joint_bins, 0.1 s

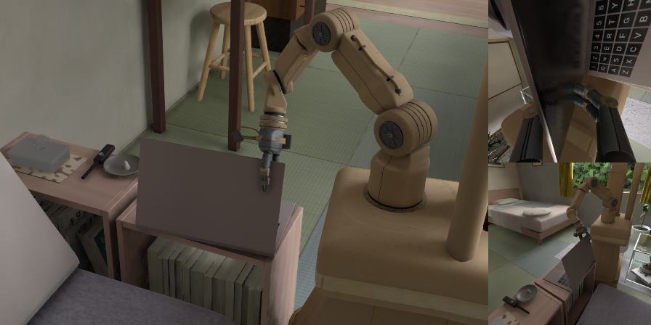R joints 34 47 99 11 68 17, 339 -65 262, -4 53 -85, -3 -85 -53, 0, tips 0 -5 119, 10 10 122, -10 10 122. Torso joints 207. Camera 121 1109 1066, 19 -83 -53, -97 -24 3

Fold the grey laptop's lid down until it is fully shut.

129 128 128 128 128 127 0 128 128 128 128 128 128 128 128 128 128
